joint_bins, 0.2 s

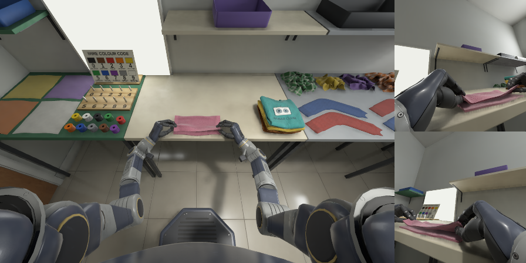R joints 23 16 -14 47 126 -66 -102, 560 -113 792, 48 81 -32, 56 0 83, 0, tips 15 39 124, 20 55 125, 4 54 125, -13 49 122, -28 51 109. L joints 13 18 4 43 118 -71 -100, 569 122 792, 47 -82 -32, -56 0 -83, 0, tips 8 -40 125, 18 -48 125, 3 -52 127, -13 -47 122, -28 -48 109. Torso joints 556. Base. Head 0 55. Camera 106 0 1406, 57 0 -82, 0 -100 0

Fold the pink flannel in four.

128 127 128 130 127 129 129 0 128 124 130 128 130 129 129 129 129 128 130 128 128 129 128 128 127 128 130 128 128 128 0 127 133 130 129 125 130 128 125 129 128 126 128 128 126 128 128 128 128 128 128 128
